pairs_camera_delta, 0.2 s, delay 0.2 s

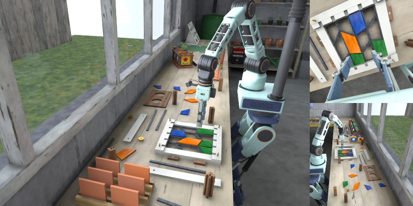R 223 80 1164, -2 90 43, 34 -40 85, 65. Base. Camera 708, 1 -90 -43

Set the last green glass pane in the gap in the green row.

position x=-61 y=-52 z=+83 rotation rx=+0.0 ry=+12.0 rz=+5.2
